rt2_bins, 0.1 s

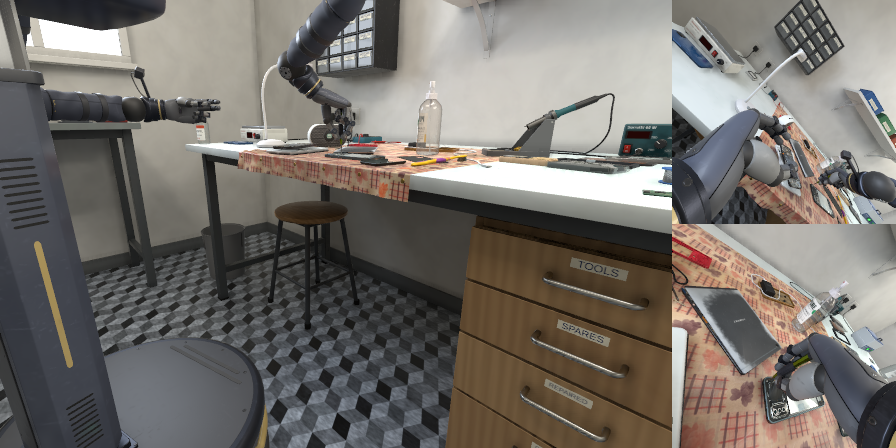R 582 -164 816, 12 -10 -99, 72 -67 16, 2, tips 15 39 124, 24 59 125, 6 53 123, -10 42 57, -22 41 52. L 469 230 905, 29 -96 0, -96 -29 0, 35, tips 15 -22 124, 24 -72 125, 6 -72 125, -10 -40 66, -22 -39 59. Base. Camera -283 -670 856, 82 49 -29, 52 -86 0

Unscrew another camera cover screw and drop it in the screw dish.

0 128 127 128 127 128 144 255 128 128 128 128 128 128 128 128 128 128 128 128 128 128 128 128 128 128 128 128 128 163 128 128 128 128 128 128 128 128 128 128 128 128 128 128 128 128 128 128
